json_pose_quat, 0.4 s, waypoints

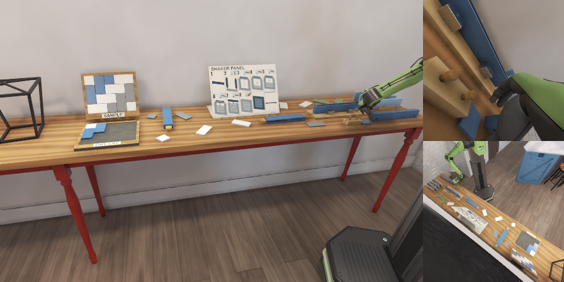R 97 -523 52, -53 -22 -82, 19 -97 14, 64, tips 15 7 124, 24 86 126, 6 86 125, -10 40 66. Base. Camera 726 930 628, 16 -85 -51, -98 -20 2
{"arm": {"position": [0.097, -0.523, 0.052], "rotation": [0.093, 0.951, 0.069, -0.288], "gripper": 0.064, "thumb": [0.015, 0.007, 0.124], "index": [0.024, 0.086, 0.126], "middle": [0.006, 0.086, 0.125], "ring": [-0.010, 0.040, 0.066]}, "base": [0.000, 0.000, 0.000]}

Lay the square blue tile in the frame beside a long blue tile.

{"arm": {"position": [0.098, -0.523, 0.051], "gripper": 0.065, "middle": [0.006, 0.087, 0.125], "ring": [-0.010, 0.041, 0.066]}, "base": [-0.009, 0.000, 0.000]}
